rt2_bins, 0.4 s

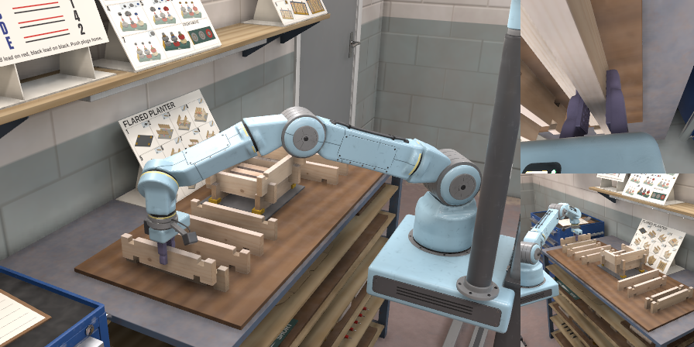R 589 455 87, 0 0 -100, 0 100 0, 16. Base. Camera -175 1385 795, 45 -81 -39, -88 -48 0

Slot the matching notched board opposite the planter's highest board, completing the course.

0 136 76 170 128 128 128 253 128 128 128
